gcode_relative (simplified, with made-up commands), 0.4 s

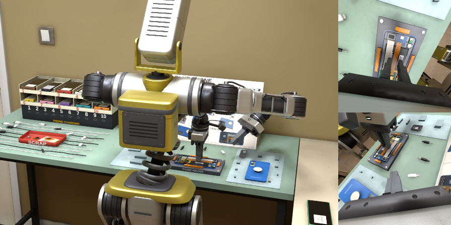R 403 -226 77, -45 62 -64, 81 58 0, 0. L 290 -104 42, 0 0 -100, -100 4 0, 17. Base. Camera -1453 -405 871, 91 22 -34, 24 -97 1

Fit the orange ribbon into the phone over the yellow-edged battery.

T2 G91 G1 X-1.5 Y-0.1 Z-2.6 A0.0 B0.0 C0.0 S0.0
